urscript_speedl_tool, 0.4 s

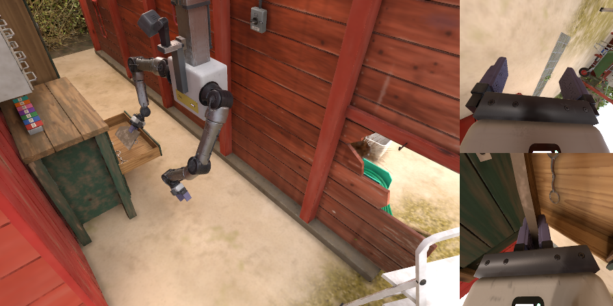R -728 1253 1644, -58 63 -52, 49 78 40, 11. L -309 1428 1162, 52 75 -40, 54 -66 -52, 94. Base. Camera 1830, -1 67 74, 100 2 0

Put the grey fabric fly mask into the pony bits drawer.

speedl(in_tool([0.119, 0.058, 0.064, -0.03, -0.01, -0.01]), a=5) # right
rq_move(255) # right
speedl(in_tool([0.000, 0.000, 0.000, 0.00, 0.00, 0.00]), a=5) # left
rq_move(0) # left
set_base([0.000, 0.000, 0.000])
